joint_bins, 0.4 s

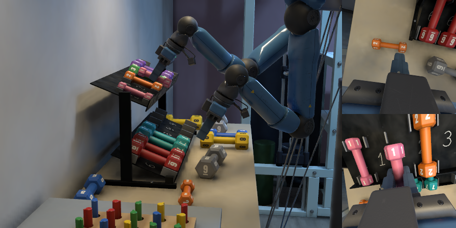R joints -46 50 80 -20 -101 28, 602 211 372, 55 8 -83, 16 -99 1, 21. L joints 42 -9 140 15 -106 -24, 367 401 212, 47 9 -88, 20 -98 0, 0. Torso joints 645. Base. Camera 14 1806 587, 30 -93 -21, -95 -31 0

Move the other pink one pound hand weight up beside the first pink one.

125 166 54 130 158 144 0 128 128 128 128 128 128 0 128 128 128 128
